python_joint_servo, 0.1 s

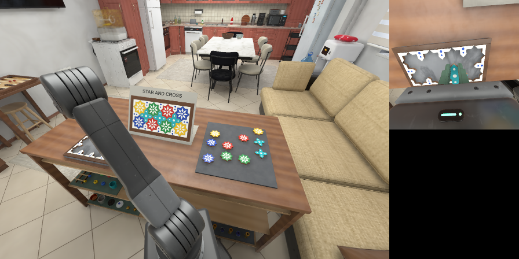R joints -38 50 58 0 72 64, 594 339 91, 0 0 -100, -43 -90 0, 18. Torso joints 342. Base. Camera -85 -16 633, 75 -16 -64, -21 -98 0
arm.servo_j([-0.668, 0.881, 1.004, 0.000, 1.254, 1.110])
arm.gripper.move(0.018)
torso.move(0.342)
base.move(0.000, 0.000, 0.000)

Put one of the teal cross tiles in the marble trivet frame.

arm.servo_j([-0.708, 0.984, 0.847, -0.002, 1.298, 1.141])
arm.gripper.move(0.009)
